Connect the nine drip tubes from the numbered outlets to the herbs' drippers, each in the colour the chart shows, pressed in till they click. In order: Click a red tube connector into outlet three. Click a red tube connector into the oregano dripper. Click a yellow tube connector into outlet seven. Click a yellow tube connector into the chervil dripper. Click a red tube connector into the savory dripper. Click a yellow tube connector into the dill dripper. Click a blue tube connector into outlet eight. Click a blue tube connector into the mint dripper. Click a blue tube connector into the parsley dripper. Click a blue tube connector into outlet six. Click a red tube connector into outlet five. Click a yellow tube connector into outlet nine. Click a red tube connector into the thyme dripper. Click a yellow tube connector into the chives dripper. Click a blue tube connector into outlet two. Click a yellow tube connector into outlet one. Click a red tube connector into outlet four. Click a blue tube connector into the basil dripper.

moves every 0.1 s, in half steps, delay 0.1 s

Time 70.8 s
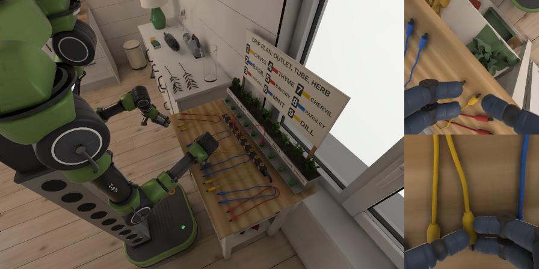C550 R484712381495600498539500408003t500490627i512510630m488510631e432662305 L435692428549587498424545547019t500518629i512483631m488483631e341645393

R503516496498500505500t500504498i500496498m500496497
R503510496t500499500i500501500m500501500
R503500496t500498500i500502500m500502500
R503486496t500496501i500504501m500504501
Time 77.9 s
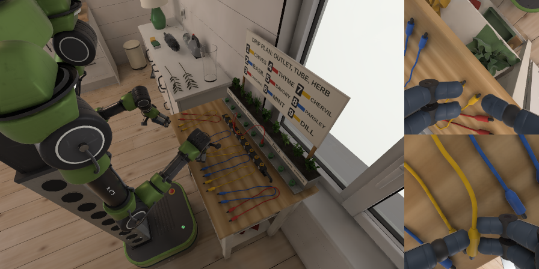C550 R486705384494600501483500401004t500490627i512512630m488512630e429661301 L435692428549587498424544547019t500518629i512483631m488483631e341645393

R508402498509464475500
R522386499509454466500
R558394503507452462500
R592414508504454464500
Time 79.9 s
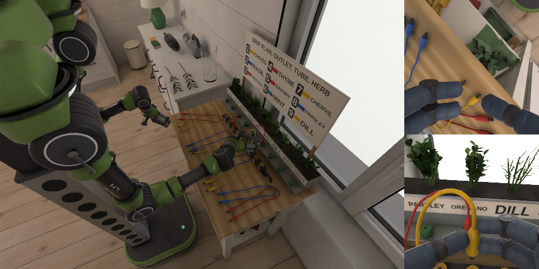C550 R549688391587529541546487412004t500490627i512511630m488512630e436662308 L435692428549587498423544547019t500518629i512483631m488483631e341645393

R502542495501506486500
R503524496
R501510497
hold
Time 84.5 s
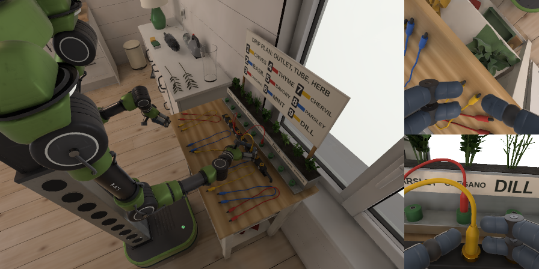C550 R549700390590521538541485410019t500481630i512517631m488517631e436662308 L435692428549587498424544547019t500518629i512483631m488483631e341645393

R457498480
R448496475t500504500i500496500m500495500
R443494474t500505500i500495500
R442492472501498502500t500505500i500495500m500495500
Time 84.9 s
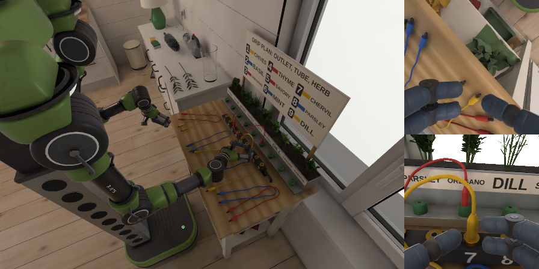C550 R543700388590521538541485410017t500482629i512516630m488516630e431662305 L435692428549587498423544547019t500518629i512483631m488483631e341645393

R444486471503494510500t500505500i500495500m500495500
R447476472502490521500t500505500i500495500m500495500
R450460474497486538500t500505500i500495500m500495500
R456446476490486550500t500505500i500495500m500495500
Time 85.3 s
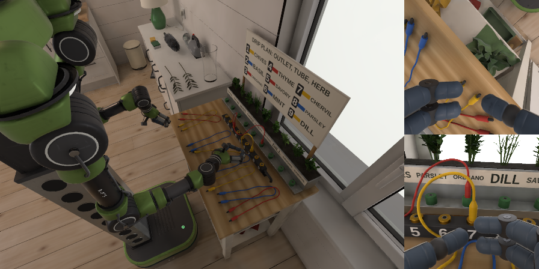C550 R532696383587527542546490412003t500490629i512509631m488509631e420660298 L435692428549587498424544547019t500518629i512483631m488483631e341645393

R462430479478490561500t500501500i500499500m500499500
R466420482465498566500t500505497i500496498m500496498
R459426488460510569500t500510492i500492495m500492495
R445442495460522569500t500515488i500488492m500487492
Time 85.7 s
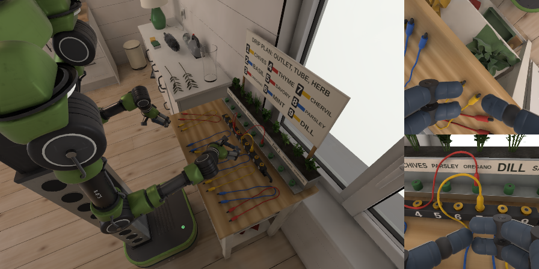C550 R525686381572555543553496416000t500493629i512506630m488506630e420660299 L435692428549587498424545547019t500518629i512483631m488483631e341645393

R421472510469530570500t500512491
R404496524482534573500t500509494i500493496m500493496
R393516534487538575500t500502498i500498498m500498498
R394524538489540574500t500491503i500508502m500508502
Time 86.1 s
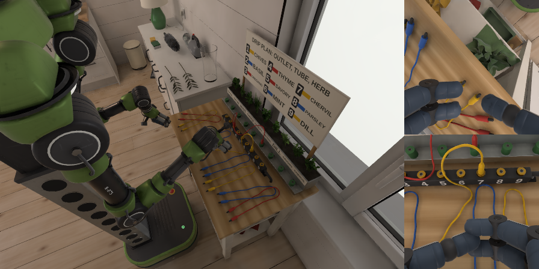C550 R512680382547586521542499409000t500499625i512502628m488502628e429662303 L435692428549587498423544547019t500518629i512483631m488483631e341645393

R400528537486540571500t500483504i500514503m500515503
R408528535485538565500i500514503m500514503
R421526530483532554500
R432522525486524541500
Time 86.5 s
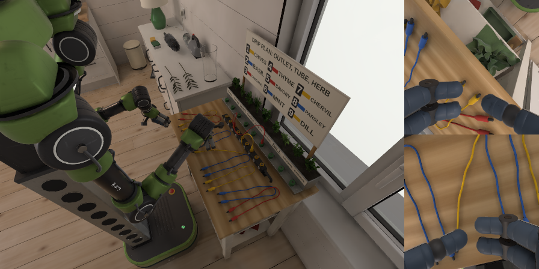C550 R494684388511599507518504402012t500485628i512514630m488514631e435662308 L435692428549587498423544547019t500518629i512483631m488483631e341645393

R456514514491516525500i500501500m500501500
R476508506t500500501i500499500
hold
hold
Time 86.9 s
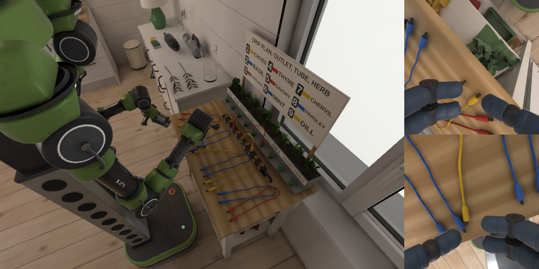C550 R484687392493600499506500400019t500481629i512518631m488517631e437662310 L435692428549587498423544547019t500518629i512483631m488483631e341645393

hold
R487522505502498499500
R473546512502496499500
R467572515
R474584511500496500500
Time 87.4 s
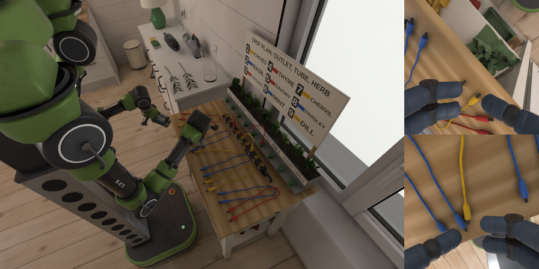C550 R482690393493600500507500400018t500482630i512517631m488517631e436662309 L435692428549587498423544547019t500518629i512483631m488483631e341645393

R485586506
R494582501
R497570499
R499558498
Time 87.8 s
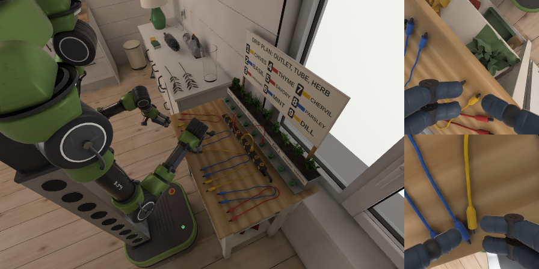C550 R479704395493600499509500400018t500482630i512517631m488517631e434662307 L435692428549587498424544547019t500518629i512483631m488483631e341645393

R501542497
R501530497
R501518497
R501510497
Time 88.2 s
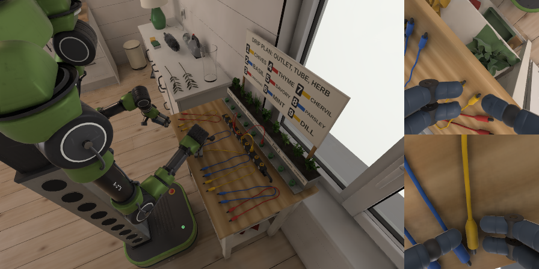C550 R479712395493600499509500400018t500482630i512517631m488517631e434662306 L435692428549587498424544547019t500518629i512483631m488483631e341645393

R502506495
R502506495
R502508495
R500512496
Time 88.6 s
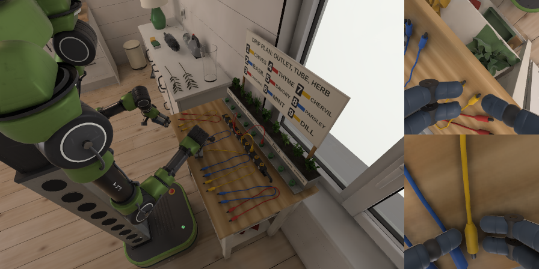C550 R479713395493600500509500400018t500482630i512517631m488517631e433662306 L435692428549587498424544547019t500518629i512483631m488483631e341645393

hold
hold
Rt500504501i500495500m500494500
hold
